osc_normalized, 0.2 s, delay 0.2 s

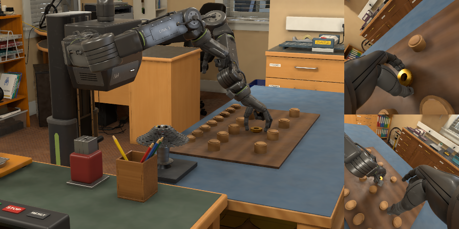R 510 -84 247, -11 27 -96, 92 39 0, 48, tips 12 -2 105, 12 80 105, 5 37 62, -8 34 55, -18 32 50. L 599 78 24, 0 0 -100, -97 -26 0, 50, tips 13 -8 105, 20 -71 105, 5 -71 105, -8 -34 56, -18 -33 50. Base. Camera 1086 -1681 557, -40 88 -26, 91 42 -1

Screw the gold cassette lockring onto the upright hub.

[0.000, 0.000, 0.000, 0.000, 0.000, 0.000, -0.19, 0.000, 0.000, 0.000, 0.000, 0.000, 0.000, 0.000, 0.000, 0.000, 0.000, 0.000, 0.000, 0.000, 0.000, 0.000, 0.000, 0.000, 0.000, 0.000, 0.000, 0.000, 0.00, -0.001, -0.045, 0.000, 0.000, 0.051, 0.000, 0.000, 0.052, 0.000, 0.000, 0.000, 0.000, 0.000, 0.000, 0.000, 0.000, 0.000, 0.000]
